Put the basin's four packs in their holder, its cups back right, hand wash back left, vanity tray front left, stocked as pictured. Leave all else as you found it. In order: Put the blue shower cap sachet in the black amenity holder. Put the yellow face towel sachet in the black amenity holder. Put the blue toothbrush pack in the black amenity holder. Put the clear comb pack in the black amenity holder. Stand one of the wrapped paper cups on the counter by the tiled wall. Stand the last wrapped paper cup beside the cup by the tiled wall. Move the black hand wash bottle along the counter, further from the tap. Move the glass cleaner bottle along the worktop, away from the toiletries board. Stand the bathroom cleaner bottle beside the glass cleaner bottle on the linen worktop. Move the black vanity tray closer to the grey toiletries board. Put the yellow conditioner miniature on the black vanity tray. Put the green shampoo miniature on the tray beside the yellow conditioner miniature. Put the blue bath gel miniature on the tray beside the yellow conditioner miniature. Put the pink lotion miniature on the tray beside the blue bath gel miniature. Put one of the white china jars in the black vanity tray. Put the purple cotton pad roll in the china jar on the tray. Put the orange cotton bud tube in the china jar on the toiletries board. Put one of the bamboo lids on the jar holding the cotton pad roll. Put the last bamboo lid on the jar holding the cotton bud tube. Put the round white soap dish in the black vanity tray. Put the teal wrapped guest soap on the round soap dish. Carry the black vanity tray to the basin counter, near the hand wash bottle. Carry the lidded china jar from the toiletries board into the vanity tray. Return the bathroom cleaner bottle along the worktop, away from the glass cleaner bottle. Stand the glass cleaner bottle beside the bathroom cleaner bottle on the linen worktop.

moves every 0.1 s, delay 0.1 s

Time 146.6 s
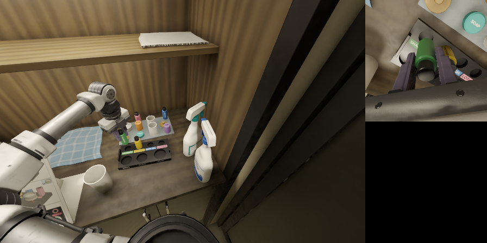C543 R429625347500600499546501589029e408572260

R500516500
hold
hold
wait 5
R501501500
R501503499
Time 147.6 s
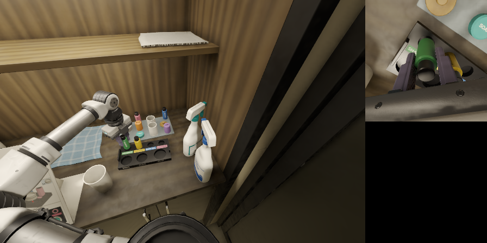C543 R429627347500600499546500589029e408574260

R500505499
R499505500
R500505500
R500505500
R500506500
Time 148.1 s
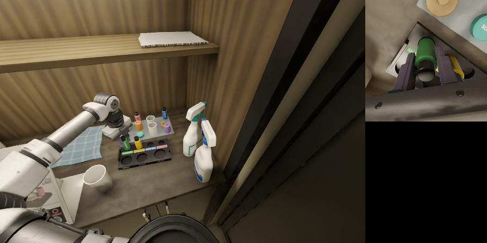C543 R429630347500600500546500589029e407575260

R500506500
R500505500
R500505500
R500504500
hold
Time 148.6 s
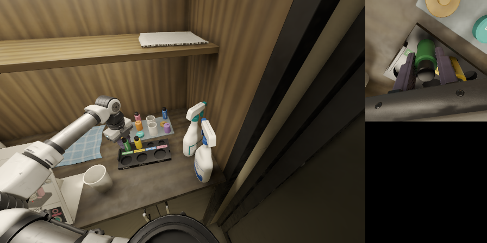C543 R429633347500600499546500589029e407576260

hold
R500500500500499500510
R500500500500499500509
R500500500500500500500
hold
hold
